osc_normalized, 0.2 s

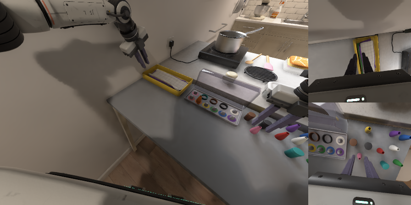R 429 -380 53, 0 0 -100, -51 -86 0, 37. L 678 159 141, 39 -19 -90, 77 -46 43, 20. Base. Head 10 48. Camera 147 14 424, 66 12 -74, 17 -98 0

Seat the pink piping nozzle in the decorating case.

[0.001, 0.001, -0.083, 0.000, 0.000, 0.000, 0.43, 0.000, 0.000, 0.000, 0.000, 0.000, 0.000, 0.68, 0.000, 0.000, 0.000, 0.000, 0.000]
